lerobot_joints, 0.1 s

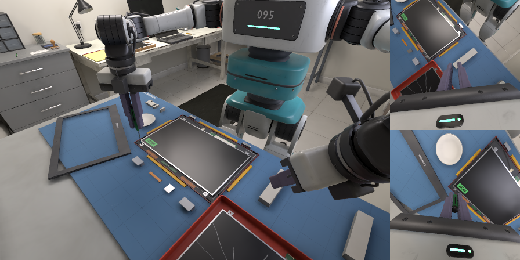R joints 80 39 -74 89 -98 100 20, 513 -214 98, 1 0 -100, -48 88 0, 13. L joints 82 41 -75 69 -69 101 -96, 493 212 119, -30 -40 -87, -80 60 0, 16. Torso joints 357. Base. Camera 793 226 443, -63 -48 -61, -59 80 -2
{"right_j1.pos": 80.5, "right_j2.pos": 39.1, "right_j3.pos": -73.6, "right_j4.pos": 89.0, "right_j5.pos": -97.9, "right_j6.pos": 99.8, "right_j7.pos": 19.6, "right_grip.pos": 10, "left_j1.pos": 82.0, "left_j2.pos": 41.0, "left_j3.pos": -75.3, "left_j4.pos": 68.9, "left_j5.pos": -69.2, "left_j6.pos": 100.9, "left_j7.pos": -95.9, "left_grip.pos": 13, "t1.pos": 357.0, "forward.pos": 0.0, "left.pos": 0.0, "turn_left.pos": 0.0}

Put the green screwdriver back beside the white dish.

{"right_j1.pos": 79.6, "right_j2.pos": 38.6, "right_j3.pos": -73.2, "right_j4.pos": 88.4, "right_j5.pos": -98.6, "right_j6.pos": 100.1, "right_j7.pos": 36.8, "right_grip.pos": 0, "left_j1.pos": 82.1, "left_j2.pos": 40.8, "left_j3.pos": -75.4, "left_j4.pos": 68.6, "left_j5.pos": -69.2, "left_j6.pos": 101.0, "left_j7.pos": -96.0, "left_grip.pos": 13, "t1.pos": 356.6, "forward.pos": 0.0, "left.pos": 0.1, "turn_left.pos": 0.0}
